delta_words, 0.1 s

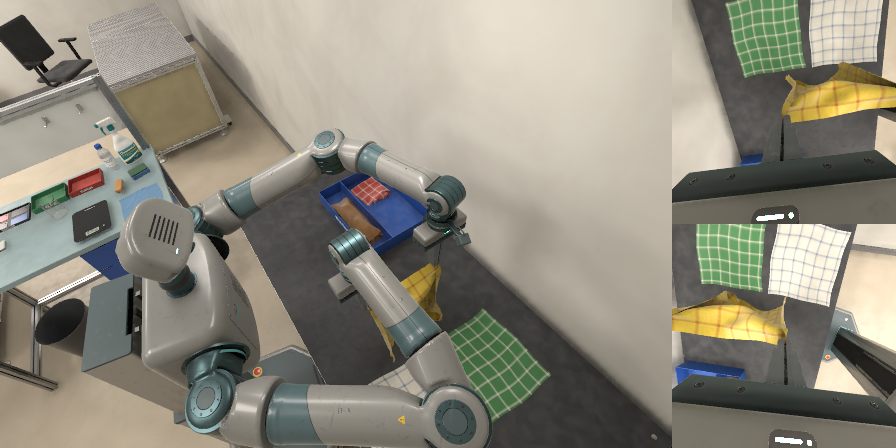R -36 835 413, 5 100 3, -86 6 -50, 2. L 164 834 531, 0 100 0, -86 1 -51, 2. Base. Camera 1150, -10 77 63, 99 13 0

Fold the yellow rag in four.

R left 14 down 15 away 19 ccw 1 close 2 L left 13 down 14 away 19 tipaway 0 close 2
